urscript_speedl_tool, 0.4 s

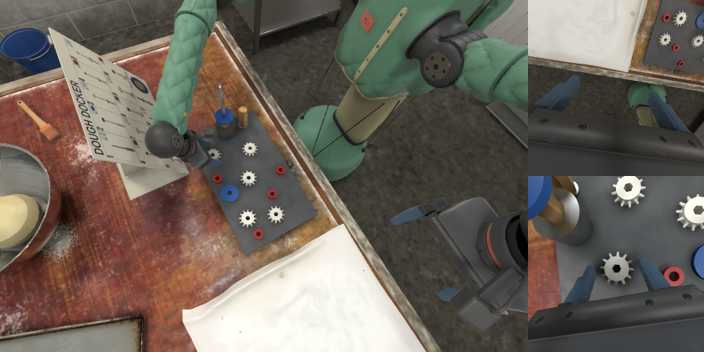R -115 703 343, 42 87 27, 55 0 -84, 68. L 273 358 16, 0 100 0, -43 0 90, 110. Camera 737, 7 93 36, 100 -8 0

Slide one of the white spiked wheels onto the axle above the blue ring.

speedl(in_tool([-0.005, 0.001, 0.010, 0.00, 0.00, 0.00]), a=5) # right
rq_move(153) # right
speedl(in_tool([-0.001, 0.000, -0.001, 0.00, 0.00, 0.00]), a=5) # left
rq_move(0) # left
